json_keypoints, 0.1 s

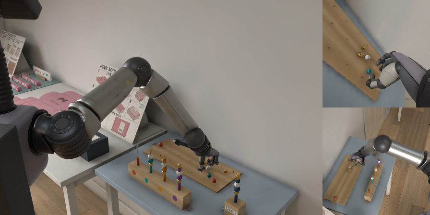R 424 -514 41, 0 1 -100, 80 -60 -1, 18, tips 14 18 91, 14 60 92, 5 36 62, -8 34 55. Base. Camera -625 -527 764, 90 16 -41, 17 -99 -1
{"arm": {"points": [423.7, -515.0, 160.9, 408.5, -503.0, 41.0, 438.6, -525.4, 40.8], "thumb": [13.7, 18.1, 90.9], "index": [14.2, 60.2, 91.7], "middle": [4.9, 36.2, 62.4], "ring": [-8.1, 33.8, 55.1]}, "base": [0.0, 0.0, 0.000]}

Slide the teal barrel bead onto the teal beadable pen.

{"arm": {"points": [426.2, -524.1, 149.1, 411.4, -512.6, 29.1, 441.3, -534.9, 29.1], "thumb": [13.8, 18.3, 90.9], "index": [13.9, 60.3, 90.9], "middle": [4.9, 36.3, 62.0], "ring": [-8.1, 33.5, 54.9]}}
